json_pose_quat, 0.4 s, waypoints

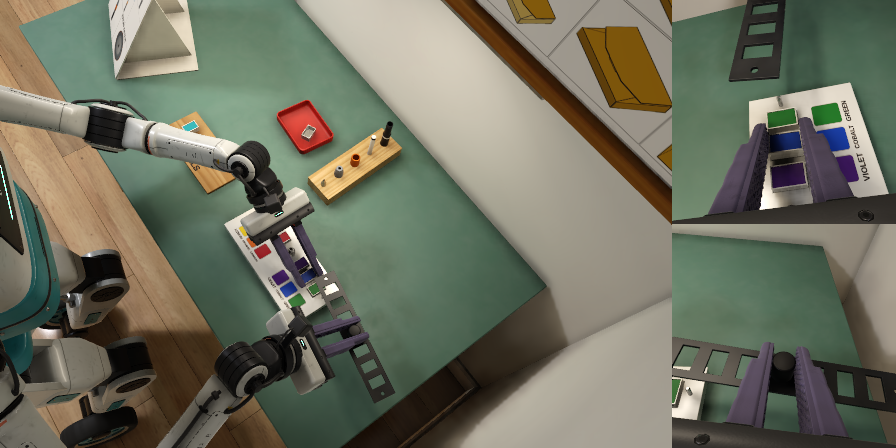R 598 -365 108, 82 6 -57, 7 -100 0, 21. L 572 -213 38, 19 -72 -67, -98 -19 -7, 31. Camera 381 -543 1080, 25 36 -90, 91 -40 9
{"right": {"position": [0.598, -0.365, 0.108], "rotation": [0.016, -0.886, -0.032, -0.463], "gripper": 0.021}, "left": {"position": [0.572, -0.213, 0.038], "rotation": [0.235, 0.697, -0.591, 0.333], "gripper": 0.031}}

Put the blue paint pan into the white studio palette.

{"right": {"position": [0.598, -0.366, 0.108], "gripper": 0.011}, "left": {"position": [0.573, -0.210, 0.034], "rotation": [0.290, 0.690, -0.565, 0.348], "gripper": 0.026}}
